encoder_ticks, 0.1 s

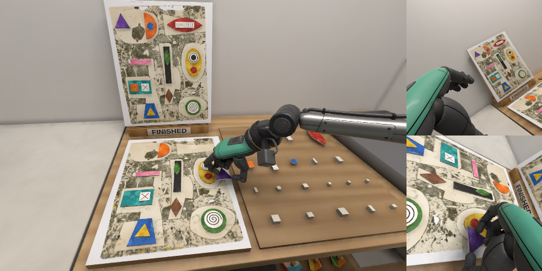R joints 112 59 -110 110 100 -43 -12, 500 -135 40, -1 -1 -100, 53 85 -1, 21, tips 17 21 106, 17 71 108, 6 43 68, -10 41 61, -21 40 55. L joints 121 129 -81 130 137 -51 -24, 355 362 304, 49 -45 -75, -72 26 -64, 96, tips 15 12 123, 21 -106 124, 4 -106 125, -13 -107 122, -28 -104 102. Torso joints 210. Base. Head -9 26. Camera 165 -14 424, 80 -14 -58, -15 -99 3
3317,2720,791,3303,3184,1563,1910,21,17,21,106,17,71,108,6,43,68,-10,41,61,-21,40,55,3426,3521,1131,3527,3604,1471,1774,96,15,12,123,21,-106,124,4,-106,125,-13,-107,122,-28,-104,102,210,0,0,2048,1947,2344

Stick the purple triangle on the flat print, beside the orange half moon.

3292,2600,815,3212,3176,1577,1951,19,16,21,106,17,67,107,6,43,69,-10,40,61,-21,40,55,3426,3521,1131,3526,3605,1471,1774,96,15,12,123,21,-106,124,4,-106,125,-13,-107,122,-28,-104,102,209,0,0,2048,1947,2344
